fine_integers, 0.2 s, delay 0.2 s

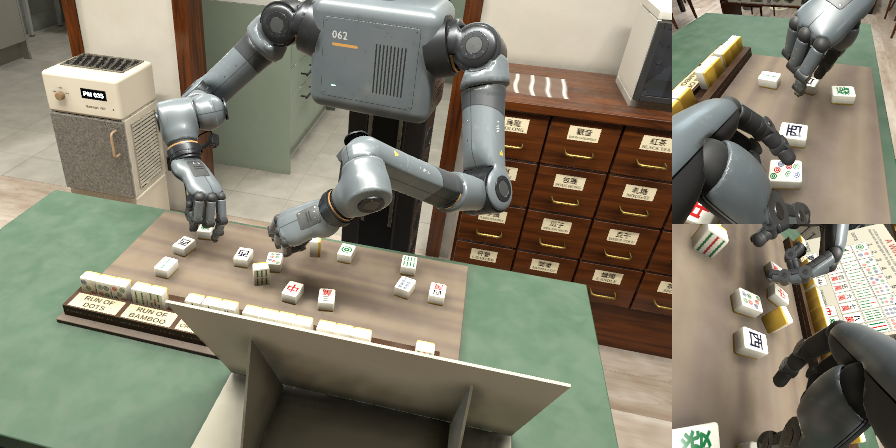R 525 -180 63, 28 -2 -96, 41 91 10, 26, tips 16 17 123, 26 75 125, 6 43 75, -13 40 66. L 494 -1 77, -47 -28 -84, -63 77 10, 21, tips 17 -20 123, 26 -73 125, 6 -44 74, -13 -41 66. Base. Camera 1302 377 675, -79 -29 -53, -37 93 5
52479,-18042,6310,6203,27885,567,2573,1615,1702,12309,2610,7507,12467,560,4344,7499,-1311,4016,6631,49420,-65,7671,8981,-24054,1320,2149,1708,-2033,12315,2586,-7262,12475,560,-4401,7443,-1314,-4057,6638,0,0,0

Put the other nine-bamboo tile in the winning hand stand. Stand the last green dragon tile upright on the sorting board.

48504,-20020,5693,2888,26285,1272,2621,1627,1709,12311,2602,7462,12465,560,4346,7510,-1319,4015,6642,46195,1104,7774,8401,-25646,828,2151,1718,-2040,12317,2554,-7216,12474,560,-4407,7426,-1333,-4055,6649,0,0,1
